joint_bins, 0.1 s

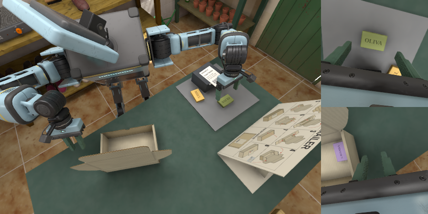R joints 152 47 -96 123 -91 87 -100, 494 -186 120, 43 -2 -90, -6 -100 0, 31. L joints 148 97 -90 121 -88 104 -137, 377 505 80, 18 6 -98, 34 -94 0, 102. Torso joints 296. Base. Camera 748 141 734, -49 5 -87, 21 98 -7

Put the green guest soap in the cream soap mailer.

128 128 128 128 128 128 128 71 120 130 123 128 122 117 127 236 128 128 128 128
